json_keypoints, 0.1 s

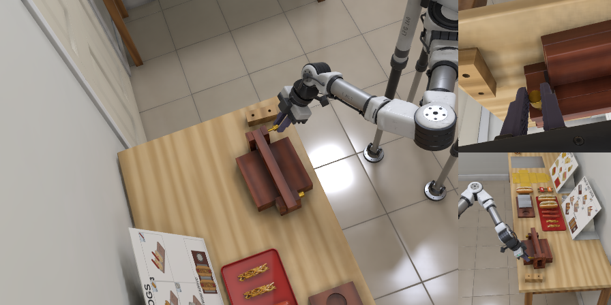R 652 -273 86, 49 -26 -83, 46 89 0, 16. Base. Camera 1232 269 1456, -27 -39 -88, -64 76 -14
{"arm": {"points": [593.5, -242.5, 185.8, 643.9, -289.3, 85.8, 660.8, -257.3, 85.9]}, "base": [0.0, 0.0, 0.000]}

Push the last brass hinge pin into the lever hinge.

{"arm": {"points": [598.7, -244.8, 186.7, 653.0, -284.6, 86.8, 662.4, -266.6, 86.8]}, "base": [0.0, -0.2, 0.000]}
